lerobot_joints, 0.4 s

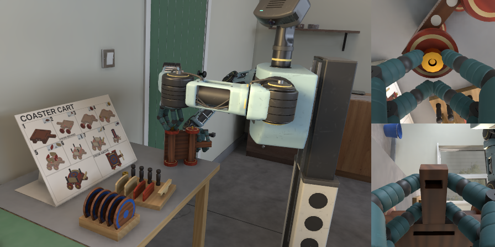R joints 72 62 -122 86 -4 85 42, 305 -189 76, -40 91 0, 0 0 100, 19, tips 18 -17 130, 19 18 131, -19 18 131, -19 -17 130. L joints 91 -1 -88 77 -89 92 -128, 433 -94 166, 0 -1 -100, -89 45 0, 15, tips 19 15 130, 19 -16 130, -19 -5 127, -19 6 127. Torso joints 678. Base. Camera 157 1051 533, 18 -94 -28, -98 -20 5
{"right_j1.pos": 71.9, "right_j2.pos": 62.2, "right_j3.pos": -122.1, "right_j4.pos": 86.5, "right_j5.pos": -3.5, "right_j6.pos": 85.4, "right_j7.pos": 41.5, "right_grip.pos": 17, "right_thumb_x.pos": 18.4, "right_thumb_y.pos": -16.8, "right_thumb_z.pos": 129.6, "right_index_x.pos": 18.6, "right_index_y.pos": 18.3, "right_index_z.pos": 130.5, "right_middle_x.pos": -18.6, "right_middle_y.pos": 18.2, "right_middle_z.pos": 130.5, "right_ring_x.pos": -18.6, "right_ring_y.pos": -17.1, "right_ring_z.pos": 130.3, "left_j1.pos": 91.0, "left_j2.pos": -1.3, "left_j3.pos": -87.5, "left_j4.pos": 77.1, "left_j5.pos": -89.4, "left_j6.pos": 91.9, "left_j7.pos": -128.4, "left_grip.pos": 13, "left_thumb_x.pos": 19.2, "left_thumb_y.pos": 14.6, "left_thumb_z.pos": 129.9, "left_index_x.pos": 18.6, "left_index_y.pos": -16.4, "left_index_z.pos": 129.9, "left_middle_x.pos": -18.6, "left_middle_y.pos": -4.9, "left_middle_z.pos": 127.0, "left_ring_x.pos": -18.6, "left_ring_y.pos": 5.7, "left_ring_z.pos": 126.8, "t1.pos": 678.4, "forward.pos": 0.0, "left.pos": 0.0, "turn_left.pos": 0.0}

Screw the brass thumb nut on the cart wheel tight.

{"right_j1.pos": 71.9, "right_j2.pos": 62.2, "right_j3.pos": -122.1, "right_j4.pos": 86.4, "right_j5.pos": -3.5, "right_j6.pos": 85.5, "right_j7.pos": 41.5, "right_grip.pos": 4, "right_thumb_x.pos": 18.4, "right_thumb_y.pos": 8.2, "right_thumb_z.pos": 116.6, "right_index_x.pos": 18.6, "right_index_y.pos": -21.7, "right_index_z.pos": 104.1, "right_middle_x.pos": -18.6, "right_middle_y.pos": -21.7, "right_middle_z.pos": 104.1, "right_ring_x.pos": -18.6, "right_ring_y.pos": 21.6, "right_ring_z.pos": 104.2, "left_j1.pos": 90.8, "left_j2.pos": -1.8, "left_j3.pos": -88.0, "left_j4.pos": 76.0, "left_j5.pos": -89.8, "left_j6.pos": 91.7, "left_j7.pos": -135.6, "left_grip.pos": 0, "left_thumb_x.pos": 18.4, "left_thumb_y.pos": -3.8, "left_thumb_z.pos": 122.2, "left_index_x.pos": 19.6, "left_index_y.pos": 12.1, "left_index_z.pos": 115.1, "left_middle_x.pos": -18.6, "left_middle_y.pos": 12.0, "left_middle_z.pos": 117.0, "left_ring_x.pos": -18.6, "left_ring_y.pos": -11.2, "left_ring_z.pos": 116.8, "t1.pos": 677.9, "forward.pos": -0.1, "left.pos": 0.0, "turn_left.pos": 0.0}
